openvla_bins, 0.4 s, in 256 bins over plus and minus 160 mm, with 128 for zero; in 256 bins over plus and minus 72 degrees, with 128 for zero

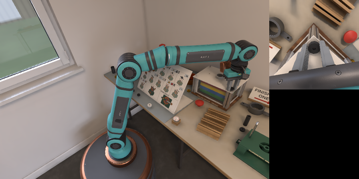R 549 -9 834, 15 78 60, -99 15 6, 25. Base. Camera 754, -15 -78 -60

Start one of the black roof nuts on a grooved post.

128 128 128 140 190 176 45 128 128 128
